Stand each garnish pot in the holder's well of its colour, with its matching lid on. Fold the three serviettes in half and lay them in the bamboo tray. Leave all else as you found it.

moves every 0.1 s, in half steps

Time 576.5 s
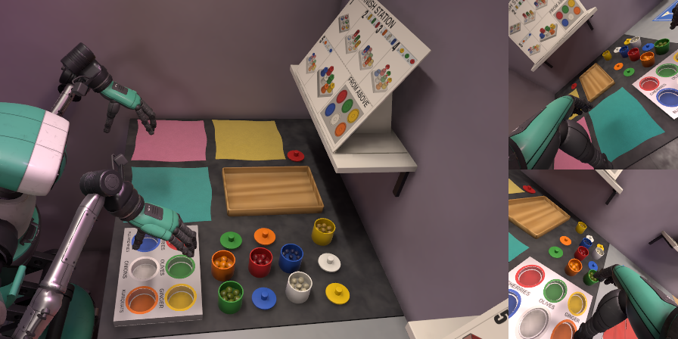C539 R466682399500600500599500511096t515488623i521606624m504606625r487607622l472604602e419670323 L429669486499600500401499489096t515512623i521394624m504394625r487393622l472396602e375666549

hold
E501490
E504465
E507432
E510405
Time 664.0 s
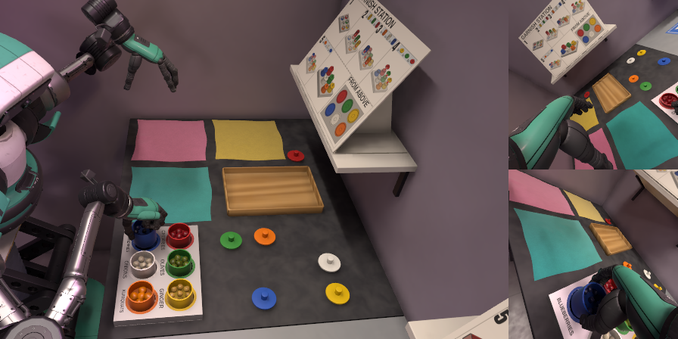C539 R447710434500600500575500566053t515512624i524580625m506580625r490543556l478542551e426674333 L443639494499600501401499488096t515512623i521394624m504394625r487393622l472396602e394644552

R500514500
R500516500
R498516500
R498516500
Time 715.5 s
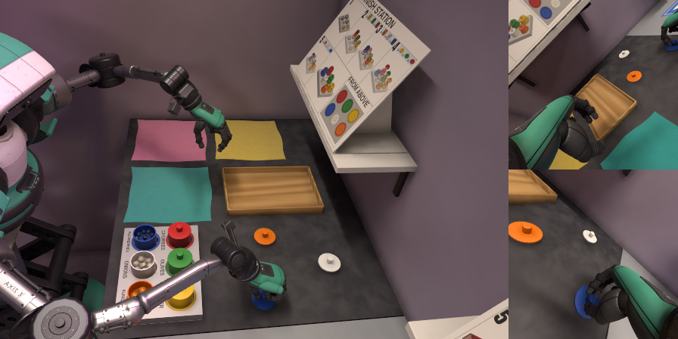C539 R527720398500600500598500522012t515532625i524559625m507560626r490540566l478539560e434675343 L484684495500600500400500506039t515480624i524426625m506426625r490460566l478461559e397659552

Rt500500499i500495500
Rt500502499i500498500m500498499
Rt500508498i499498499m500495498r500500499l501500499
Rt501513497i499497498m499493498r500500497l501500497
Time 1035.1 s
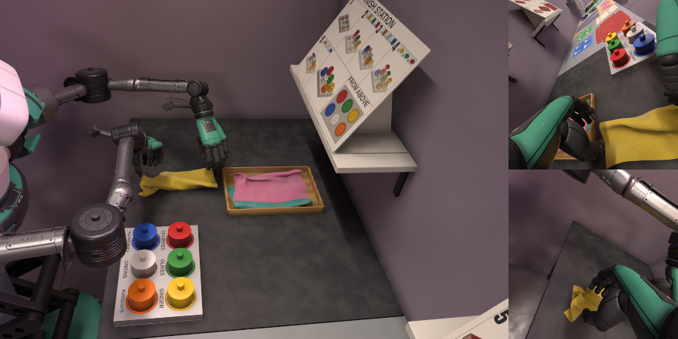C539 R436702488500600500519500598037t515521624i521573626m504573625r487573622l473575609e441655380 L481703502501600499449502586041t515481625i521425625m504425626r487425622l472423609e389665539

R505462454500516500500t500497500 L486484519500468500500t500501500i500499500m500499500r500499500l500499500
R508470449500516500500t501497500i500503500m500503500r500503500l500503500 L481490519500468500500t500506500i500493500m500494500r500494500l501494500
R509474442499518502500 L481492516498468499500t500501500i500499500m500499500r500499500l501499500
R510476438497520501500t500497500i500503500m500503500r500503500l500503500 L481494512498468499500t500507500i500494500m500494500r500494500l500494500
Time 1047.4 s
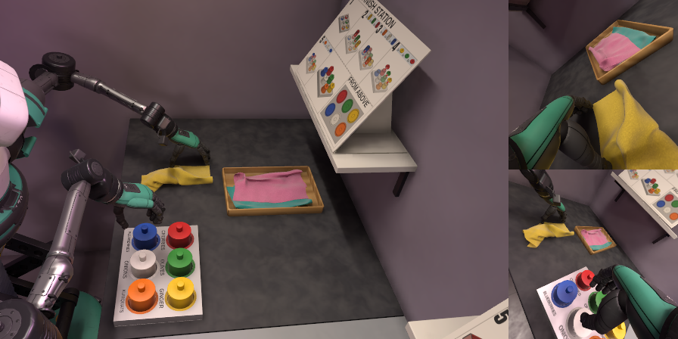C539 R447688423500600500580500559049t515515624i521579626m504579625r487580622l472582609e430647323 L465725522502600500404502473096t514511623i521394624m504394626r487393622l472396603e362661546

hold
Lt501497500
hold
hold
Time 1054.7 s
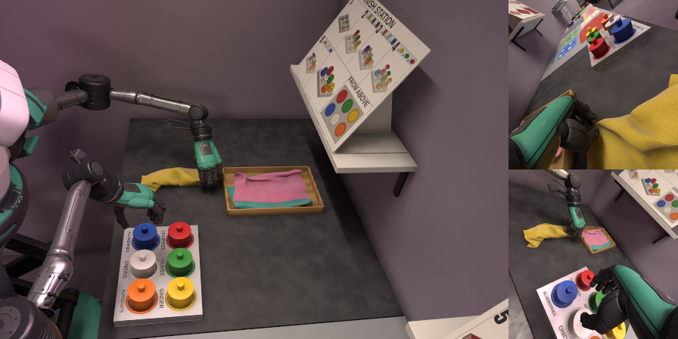C539 R447688423500600500580500559049t515515624i521579626m504579625r487580622l472582609e430646323 L478724499500600498464502593000t515456621i520443624m504441623r487442622l472441609e390671537

L500500504r500502500
L500500504t502490496i500509497m500502500l500502500
L498498503t502489496i499510497r500502499
Lm500502500l500502500
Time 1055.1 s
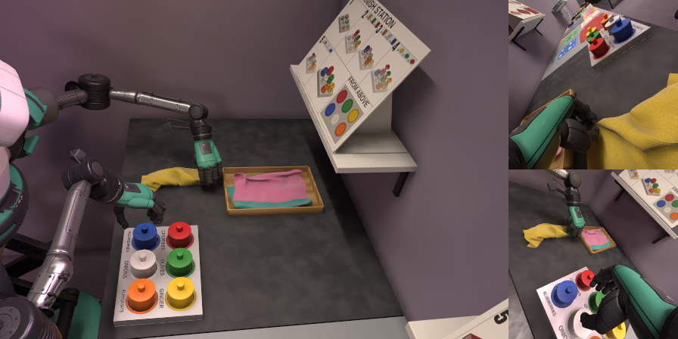C539 R447688423500600500580500559049t515515624i521579626m504579625r487580622l472582609e430646323 L478724499500600498464502593000t515456621i521443625m504442624r487444622l472443609e390671537

Lr500502500
Lt502488495i500511496m500502499l500502500
Lm500502499r500502500
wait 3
L500496500
L500490500t502488495
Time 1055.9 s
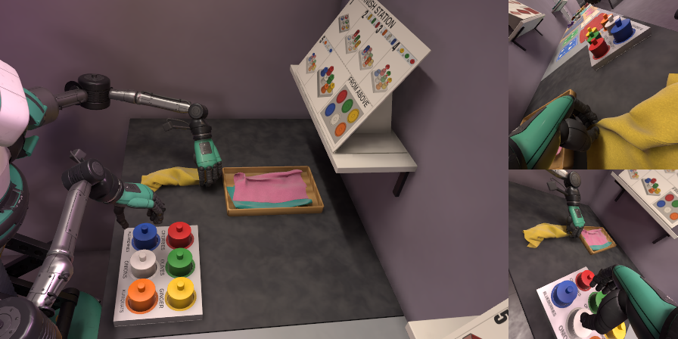C539 R447688423500600500580500559049t515515624i521579626m504579625r487580622l472582609e430646323 L478724499500600498464502593000t515455621i522443625m504443623r487447622l472445609e390671537

L503484499
L504480500m500502499
L509478501
L512480500i498512496
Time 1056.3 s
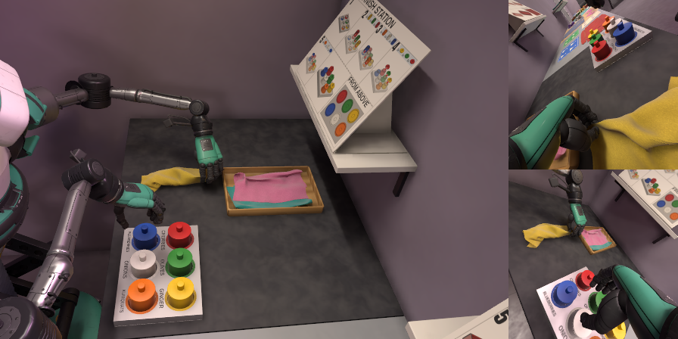C539 R447688423500600500580500559049t515515624i521579626m504579625r487580622l472582609e430646323 L479720500500600498464502593000t515455621i522443625m504443623r487447622l472445609e391670537

L510484499
L506488501i499512496
L503492502t503487495m500503500r500501500l500501500
hold
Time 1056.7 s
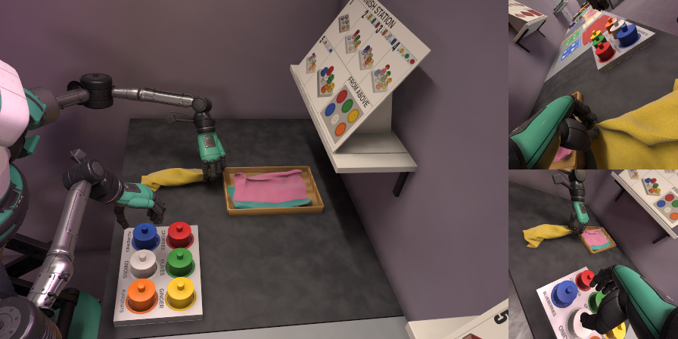C539 R447688423500600500580500559049t515515624i521579626m504579625r487580622l472582609e430646323 L481717500500600498464502593000t515455622i521444626m504443624r487447621l472445609e392669536

hold
Lt502486494i499513495r500501500l501501500
R499500502500498500500 Lm501503498
R496500521500492500500 Li498513495
R493500542500486500500
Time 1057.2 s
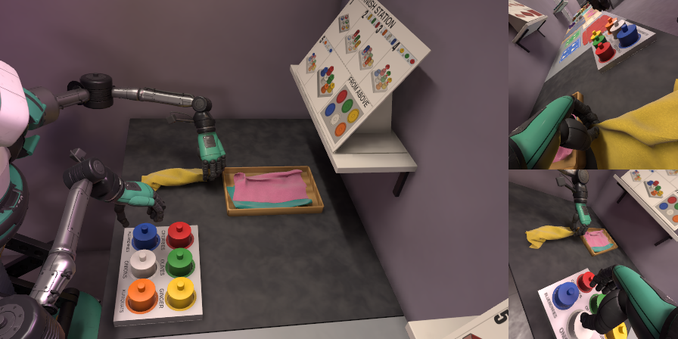C539 R447688426500600500578500562049t515514624i521579626m504579625r487580622l472582609e430646324 L481717500500600498464502593000t515455622i522444626m504444624r487448622l473446609e392669536

R489502568500478500500 Lm500503499
R485504582500472500500i500499500r500499500l500499500
R484506588500470500500
R484506588502470501500t500501500
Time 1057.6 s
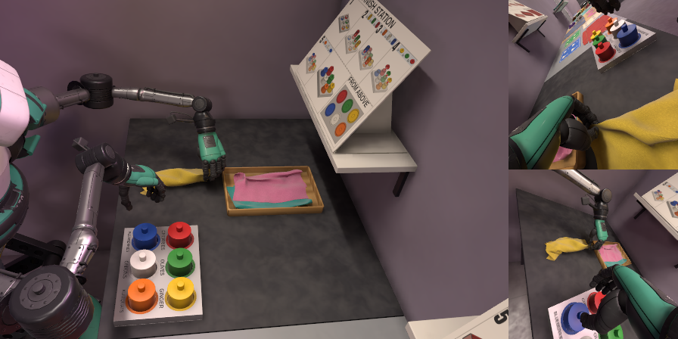C539 R444689443500600499565501576049t515514624i521579626m504579625r487579622l472581609e437646337 L481717500500600498464502593000t514455622i521444626m504444624r487448622l473446609e392669536

R484508588503468499500m500499500
R484510588503468499500m500500501
R483516586501468498500i500499500m500499500
R483522586501468498500r500499500l500499500
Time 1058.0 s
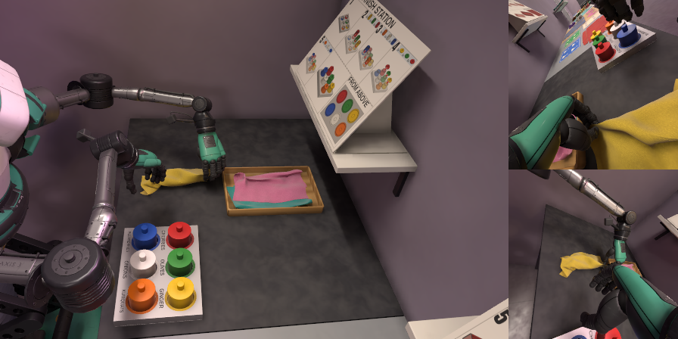C539 R441692461500600499545501589048t515515624i521578626m504579626r487579622l472581609e442648353 L481717500500600498464502593000t514455622i521444626m504444624r487448622l473446609e392669536

R481532585503468499500t500505500i500497500m500498500
R481538585502468501500t500502500i500499500
R485544579502470501500t500504500i500497500m500499500l500499500
R487548576503474499500t500499500i500501500
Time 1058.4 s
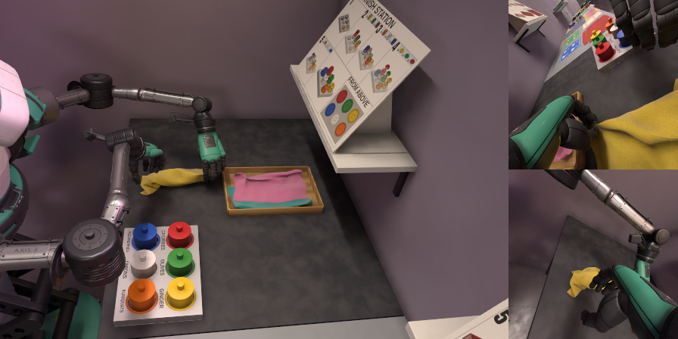C539 R438700478499600499524501597042t515519624i521576626m504577625r487578622l472580609e442653369 L481717500500600498464502593000t514455622i521444626m504444624r487448622l473446609e392669536

R491556569503478499500i500501500
R495558562501482498500
R497552547501488498500
R500540531503494499500
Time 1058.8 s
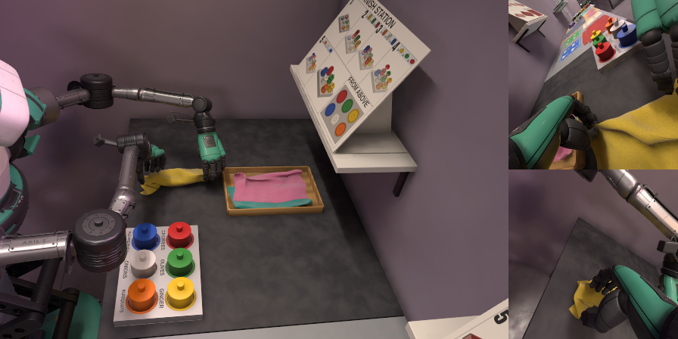C539 R437711490500600499513501599044t515517624i521577626m504577625r487578622l472579609e440660381 L481717500500600498464502593000t514455622i521444626m504444624r487448622l473446609e392669536

R501522514
hold
hold
R501500498
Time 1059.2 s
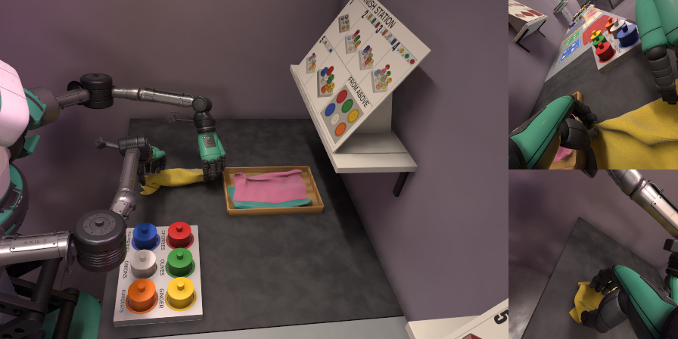C539 R437713491500600500513500599045t515517624i521577626m504577625r487578622l472579609e440661383 L481717500500600498464502593000t514455622i521444626m504444624r487448622l473446609e392669536

R502502501501500498500
R506512506508500498500
R507522511517500499500
R510530511523500497500
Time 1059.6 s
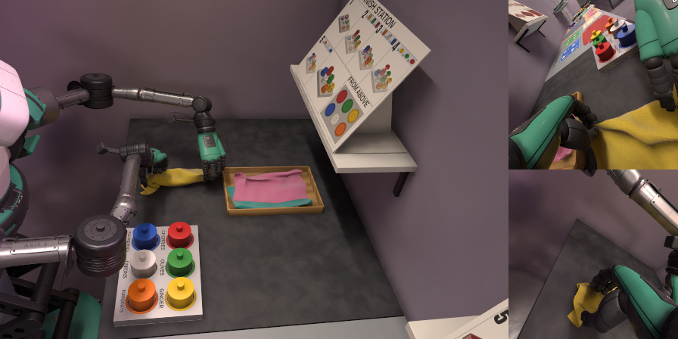C539 R438716493501600508513492599045t515517624i521577626m504577625r487578622l472579609e440664382 L481717500500600498464502593000t514455622i521444626m504444624r487448622l473446609e392669536

R509530508523500497500
R503526502515500498500
R500520500507500500500
R500514500
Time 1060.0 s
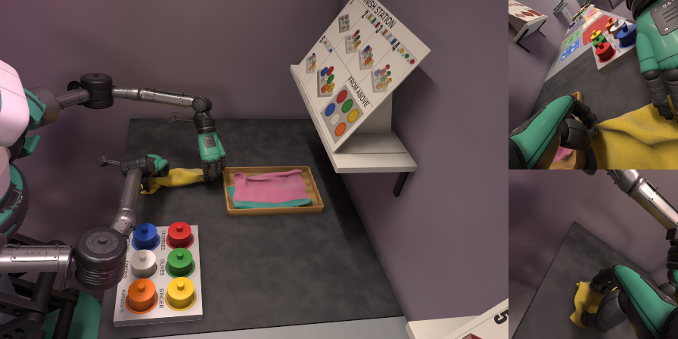C539 R439721494502598517512483598045t515517624i521577626m504577625r487578622l472579609e440669378 L481717500500600498464502593000t514455622i521444626m504444624r487448622l473446609e392669536

R501510498
R501506494 L499500497
R503502488 L500500496
R504502481 L500500493
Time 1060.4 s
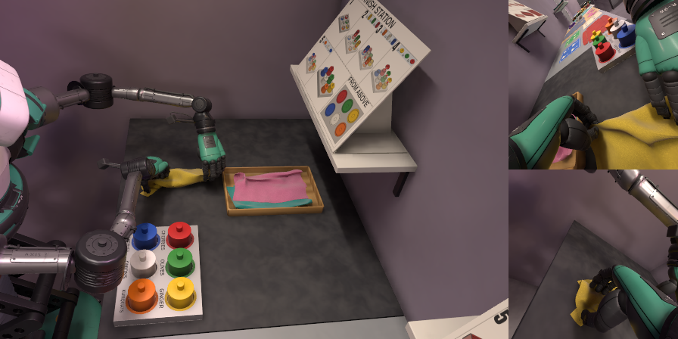C539 R440722493502598517513483598043t515519624i521577626m504577625r487578622l472579609e440670377 L481717499500600498464502593000t514455622i521444626m504444624r487448622l473446609e392669536

R505502477t500497501 L501500491
R507502474 L502498489
R508500472t499495501 L502498489
R509502470 L502498489
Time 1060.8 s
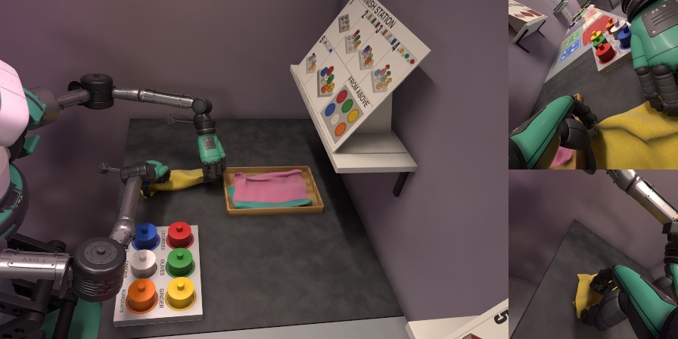C539 R441722488502598517513482598043t516519625i521577626m504577625r487578622l472579609e441670372 L481717497500600498464502593000t514455622i521444626m504444624r487448622l473446609e393669536

R509502470t497495500 L502500489
R508502472t497494500 L502500489
R506502475 L501500491
R504502479t498494500 L500500493
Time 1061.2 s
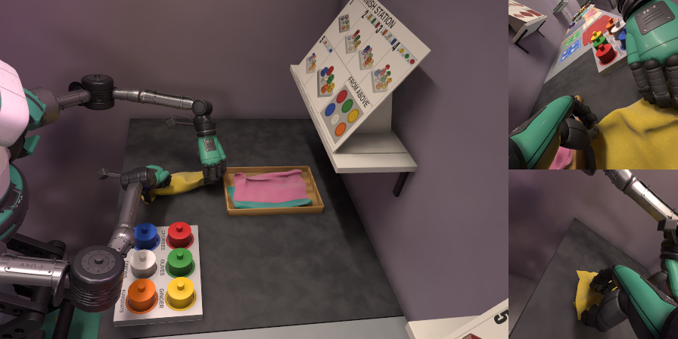C539 R442722482502598517513482598044t515518624i521577626m504577625r487578622l472579609e441669367 L481717495500600498464502593000t514455622i521444626m504444624r487448622l473446609e394670535

R503502483 L500500496
hold
Rt499495500 L501498498
R501502498
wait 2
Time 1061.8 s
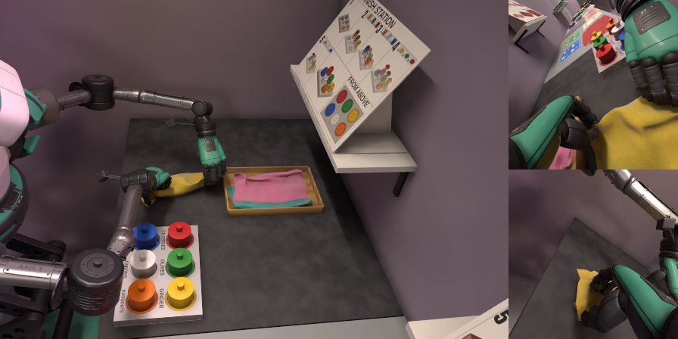C539 R443722481502598517513483598045t514517624i521577626m504577625r487578622l472579609e442669365 L481717495500600498464502593000t514455622i521444626m504444624r487448622l473446609e394670535

R500494500498500499500t500495501
R501486503496500500500t500497501i500499500r500498500l500498500 L501500503
R502476508490498501500t501506500i500497500m500498500r500493500l500494500 L503500507
R504472516483498501500t502514498i499494499m500497499 L505500508
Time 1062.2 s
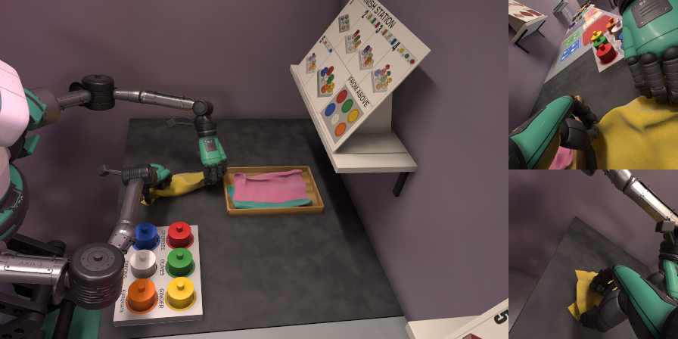C539 R443719481502599512512488599043t515517625i521575626m504576625r487574622l472575609e442667367 L482717495500600498464502593000t514455622i521444626m504444624r487448622l473446609e394670535

R506476529480498502500t501502500i500499500m500498500r500500499l500501500 L506498509
R504486540477498503500t500501500i500498500r500500499l500500499 L506498509
R504498540478496501500t499497500i500501500m500499500r500502500l500502500 L506500509
R503506534483496501500m500499500 L506500509
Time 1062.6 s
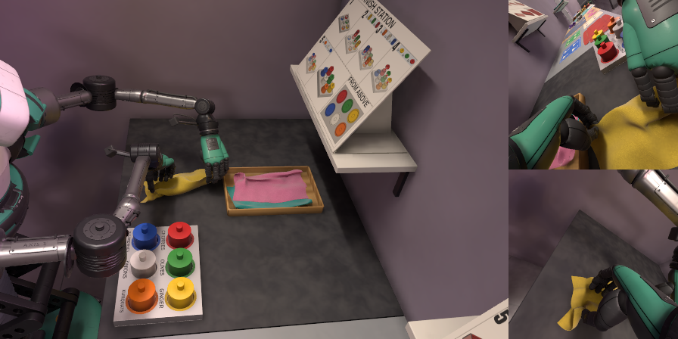C539 R444717488500600496510504599038t515520624i521573625m504574625r487574621l472576609e441662380 L483718497500600498464502593000t514455622i521444626m504444624r487448622l473446609e395670534

R499512521488496500500e487478544 L504498505
R499516509493500500500e492462528 L502498504
R502510501e497468512
hold
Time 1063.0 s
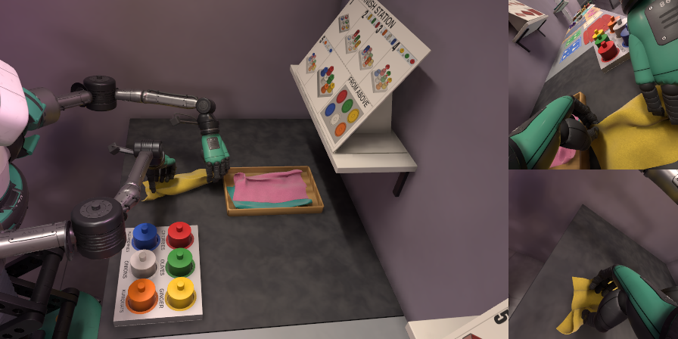C539 R444720490499600492510508599039t515520624i521574625m504574625r487574622l472577609e439657387 L484718498500600498464502593000t514455622i521444626m504444624r487448622l473446609e396670534

hold
hold
Re499490502 L500498500
R498498499e498480503
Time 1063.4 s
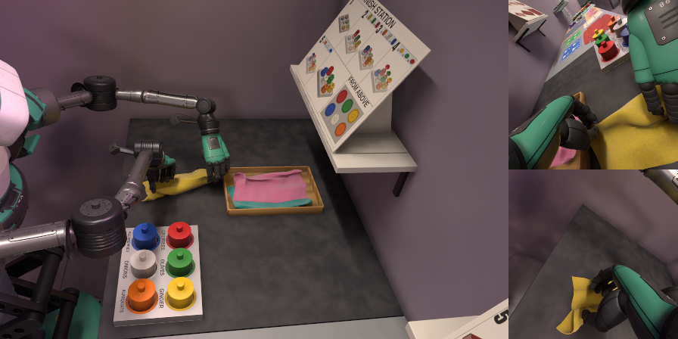C539 R444720490499600492510508599039t515520624i521574625m504574625r487574622l472577609e439656387 L484717498500600498464502593000t514455622i521444626m504444624r487448622l473446609e396670534

hold
hold
hold
R499492502502504501500
R497486501503508499500e503500495
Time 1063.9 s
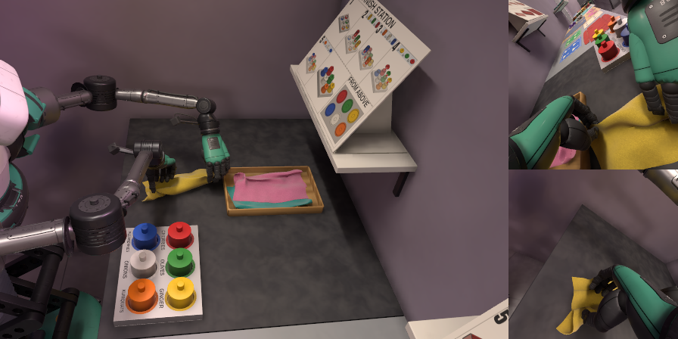C539 R444719490499600492511508599039t515520624i521574625m504574625r487574622l472577609e439654387 L484717498500600498464502593000t514455622i521444626m504444624r487448622l473446609e396670534

R499488506503508499500e501506498
R499496513500508500500e497514510
R502504515e495518516
R503514511e495522511
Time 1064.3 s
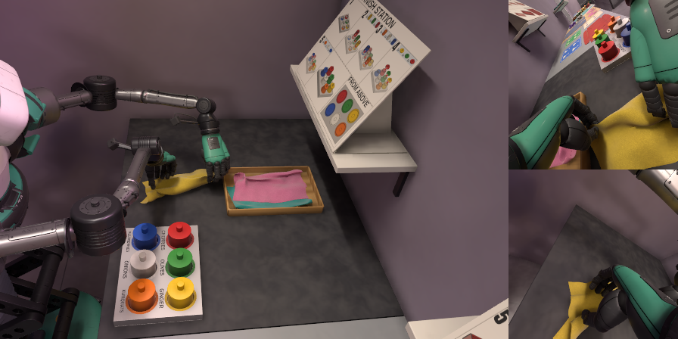C539 R444718492499600493516507598039t515520624i521574625m504574625r487574622l472577609e438656388 L484717498500600498464502593000t514455622i521444626m504444624r487448622l473446609e396670534

R501520505e497526505
R501518503e499524502
R498516499e501524498
R500512500e499522497
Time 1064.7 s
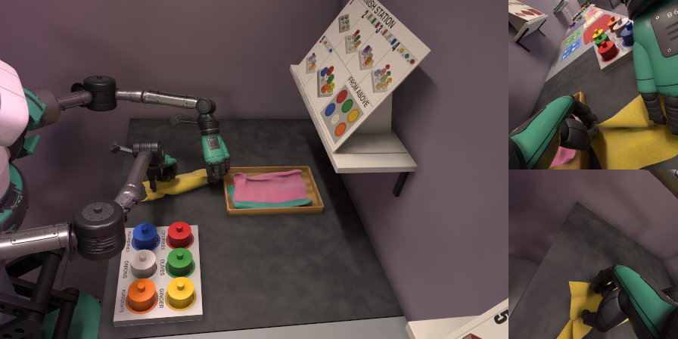C539 R444722493499600493516507598039t515520624i521574625m504574625r487572621l472577609e438661389 L484717498500600498464502593000t514455622i521444626m504444624r487448622l473446609e396670534

R500510500r500502500e498518499
Rr500502500e498516499
hold
hold
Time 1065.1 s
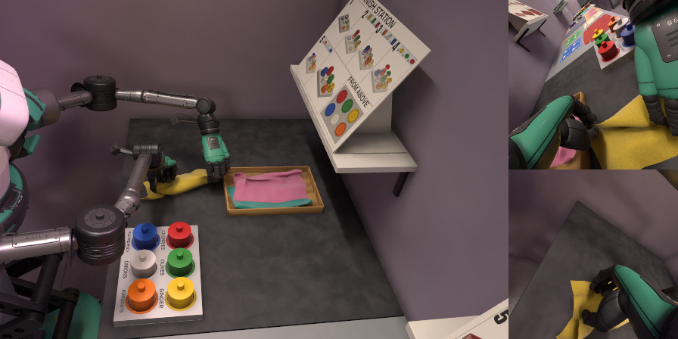C539 R444723493499600493516507599039t515520624i521574625m504574625r487574621l472577609e438664389 L484717498500600498464502593000t514455622i521444626m504444624r487448622l473446609e396670534

hold
Rt501500501
Rt501502500i500499500r500496500l500496500
R499500497t501509499i500496500m500498500r500494500l500494500e500510496
R499500495t501516497i500492499m500496499e500512493
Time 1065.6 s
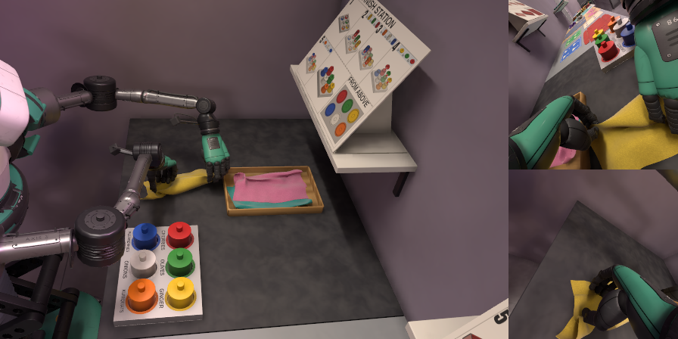C539 R444723493499600493516507599032t516524624i521571625m504573625r487570621l472572609e438665389 L484717498500600498464502593000t514455622i521444626m504444624r487448622l473446609e396670534

R499502495t501516497i500491499m500495499r500496500l500496500
R499500495t501512497i500492498m500494499r500496500l500497500
R498500496t500508498i500494499m500494500r500496500l500496500
R499500497t500505499i500496499m500495500r500496500l501496500
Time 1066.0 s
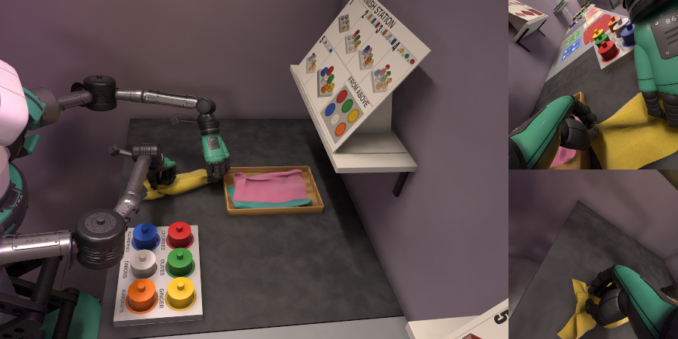C539 R444723492499600493516507599010t516539621i521562624m504566624r487565621l472568610e438666387 L484717498500600498464502593000t514455622i521444626m504444624r487448622l473446609e396670534

R500500496t500504500i500496500m500496500r500496500l501496500
R499500495t500504499i500496499m500497499r500496500l500496500
R499498495t500504499i500496499m500497499r500496500l500496500
R499498495t500504499i500496500m500497500r500497500
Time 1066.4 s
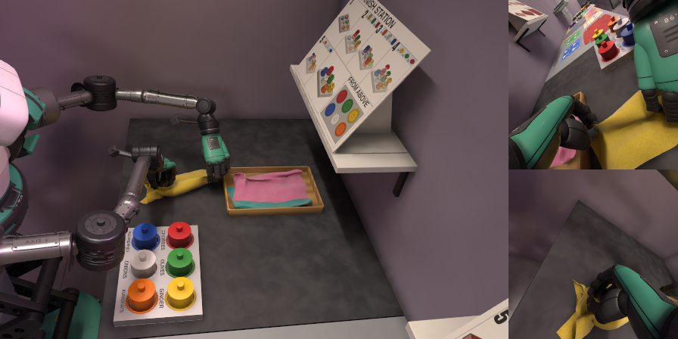C539 R444723491499600493516507599001t516543620i521558623m504562623r487561622l472563610e438666387 L484717498500600498464502593000t514455622i521444626m504444624r487448622l473446609e396670534

R499500495i500497500l500498500
Rt500503499i500497499m500497500r500498500l500498500
Rt500502500i500497500r500497500l500497500
Rt500499501i500499500r500497500
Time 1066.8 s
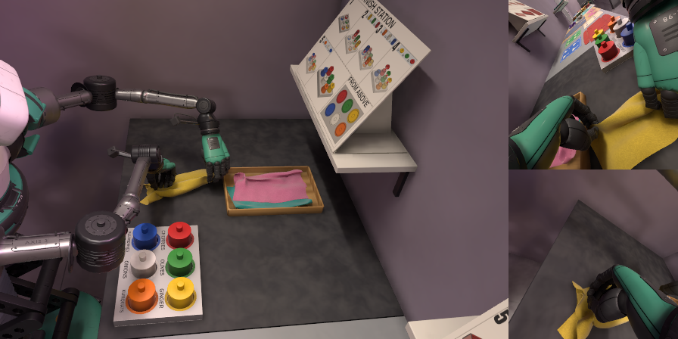C539 R444723490499600493516507599000t516545620i521556623m504559624r487558622l472560610e438666386 L484717498500600498464502593000t514455622i521444626m504444624r487448622l473446609e396670534

Rt500496502i500500501m500500501l500498500
Rt500495502i500501501m500500501r500497500l500498500
Rt500495502i500502501
Rt500495502l500498500
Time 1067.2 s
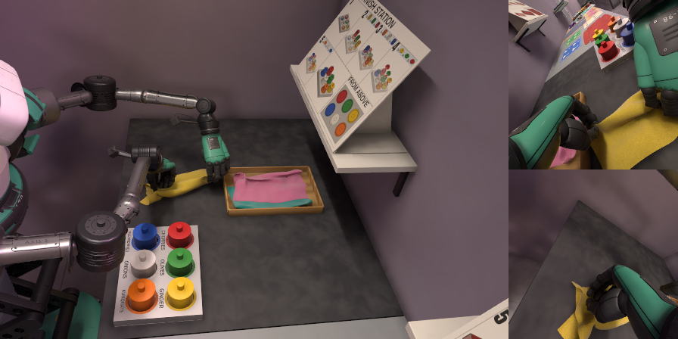C539 R444723490499600493516507599003t516540622i521557624m504559624r487555622l472557610e438666386 L484717498500600498464502593000t514455622i521444626m504444624r487448622l473446609e396670534

hold
Rt500497501r500499500
hold
Rt500498501i500501501
R501500498t500497501i500503501m500502501r500503500l500503500
R501502498t500495501i500504501m500503501r500507500l500507500
R499502502t500491500i500509500m500508500r500512500l500508500
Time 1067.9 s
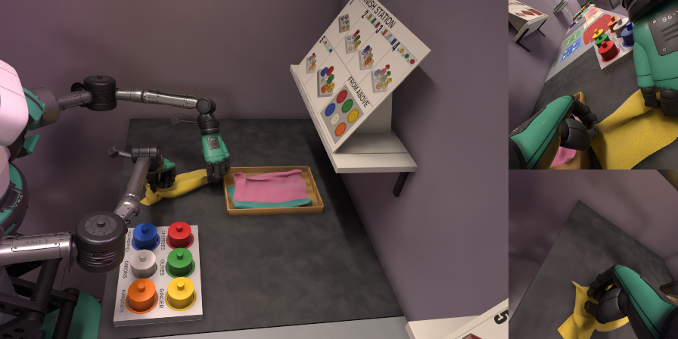C539 R444723490499600493516507599010t515534624i521559625m504560625r487557622l472559610e438666386 L484717498500600498464502593000t514455622i521444626m504444624r487448622l473446609e396670534

R500502504t500497500i500504500m500503500r500506500
R500502507503500499500t500494500i500510501m500509501r500508500l500508500
R500500507t500498500i500507501m500506501r500503500l500505500
R499500506t500492500i500513500m500512501r500508500l500509500
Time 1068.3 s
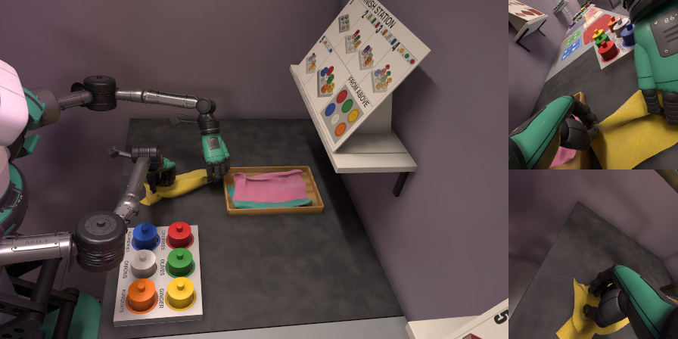C539 R444723491499600494516506599023t515528624i521566625m504566625r487567622l472568610e438666386 L484717498500600498464502593000t514455622i521444626m504444624r487448622l473446609e396670534

R499502506t500497500i500507500m500507501r500502500l500502500
R499502509t500493500i500510500m500510500r500506500l500506500
Rt500496500r500503500
R500502504t500492500i500511500m500513500r500508500l500508500
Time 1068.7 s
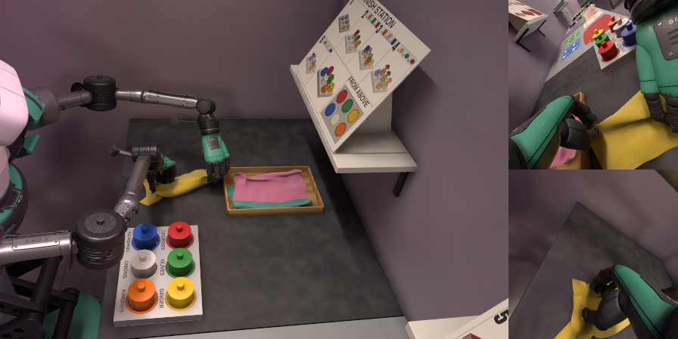C539 R444723493499600495516506599039t515521624i521576625m504575625r487573622l472575610e438666388 L484717498500600498464502593000t514455622i521444626m504444624r487448622l473446609e396670534

Rt500496500i500507500m500508501r500504500l500504500
R501502498t500493500i500510499m500510500r500507500l501506500
R500502496i501508500
R501502494502500501500t500494500i501509500m500509500r500506500l500506499
